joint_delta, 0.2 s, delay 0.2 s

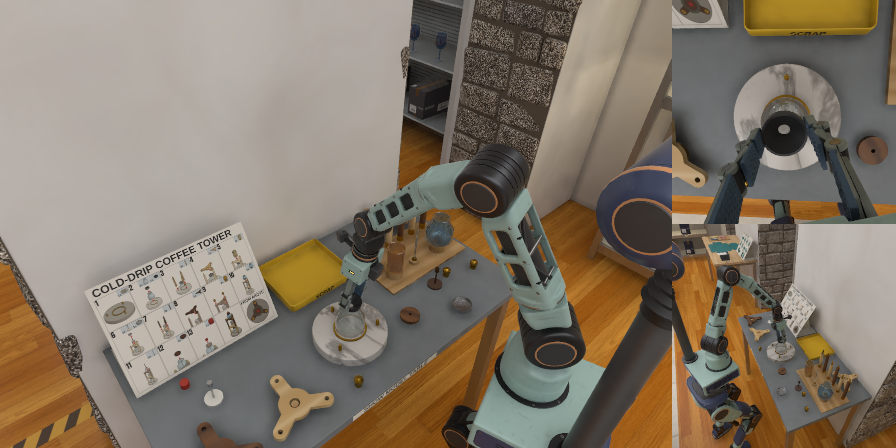R joints -23 23 -32 120 24 32 -22, 487 -33 910, 18 -1 -98, -7 -100 0, 54. Torso joints 331. Base. Camera 62 721 1846, 42 -66 -62, -85 -53 -1

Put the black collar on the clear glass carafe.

R508583485383488656520491 B500500500
